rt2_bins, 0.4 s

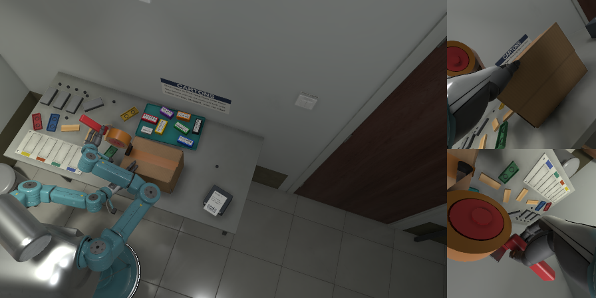R 598 -58 369, 99 -14 -2, 8 67 -74, 16, tips 20 30 124, 21 61 125, 4 60 125. L 434 -182 128, 38 -18 -91, -83 37 -42, 36, tips 56 -104 75, 27 -150 88, 4 -160 93. Base. Camera -32 -604 1758, 41 -2 -91, 13 -99 8

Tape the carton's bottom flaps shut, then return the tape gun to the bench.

0 128 124 130 135 129 128 252 128 128 128 128 128 128 128 128 128 128 128 128 128 128 128 205 128 128 128 129 131 130 128 129 129 128 128 128
